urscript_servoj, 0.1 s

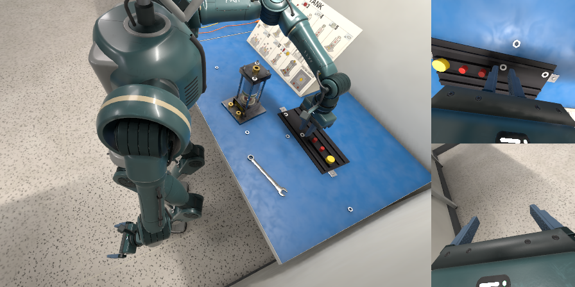R joints 1 24 -114 36 -79 43 -166, -183 -311 478, -82 -1 -57, -1 100 0, 110. L joints 101 4 -116 67 -70 71 -98, 532 4 936, 2 0 -100, -42 91 -1, 22. Torso joints 406. Base. Camera 165 -491 1568, 6 55 -84, 100 2 9
servoj([0.0166, 0.4178, -1.9870, 0.6234, -1.3758, 0.7506, -2.9010]) # right
rq_move(0) # right
servoj([1.7635, 0.0770, -2.0299, 1.1751, -1.2194, 1.2375, -1.7121]) # left
rq_move(204) # left
set_torso([0.406])
set_base([0.000, 0.000, 0.0000])

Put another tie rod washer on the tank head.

servoj([0.0168, 0.4180, -1.9872, 0.6243, -1.3761, 0.7506, -2.9003]) # right
servoj([1.7576, 0.0773, -2.0324, 1.1739, -1.2231, 1.2314, -1.7126]) # left
